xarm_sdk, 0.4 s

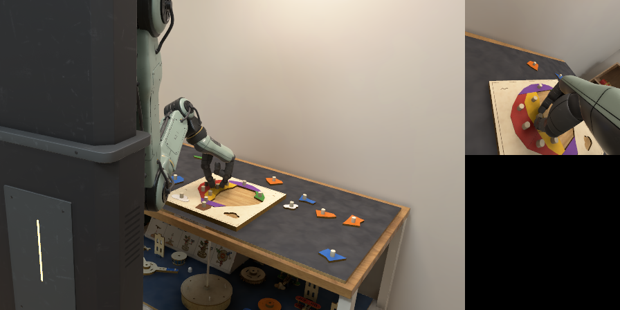R 552 -3 45, 1 -2 -100, 47 -88 2, 3, tips 19 40 148, 22 71 150, 9 54 78, -13 51 69. Base. Camera -655 -477 579, 89 32 -32, 36 -93 8
arm.set_servo_cartesian([552.1, -2.7, 44.6, 178.6, -0.2, 27.8])
arm.set_gripper_position(23)
arm.move_thumb(19.4, 40.1, 148.4)
arm.move_index(21.5, 71.1, 150.1)
arm.move_middle(8.5, 53.5, 78.3)
arm.move_ring(-13.3, 51.1, 69.4)
base.move(0.0, 0.0, 0.0)

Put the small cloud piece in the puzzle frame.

arm.set_servo_cartesian([552.0, -3.1, 45.1, 178.6, -0.2, 27.8])
arm.set_gripper_position(52)
arm.move_thumb(19.3, 37.0, 148.4)
arm.move_index(20.7, 74.6, 150.0)
arm.move_middle(8.5, 51.5, 82.8)
arm.move_ring(-13.3, 49.1, 75.5)
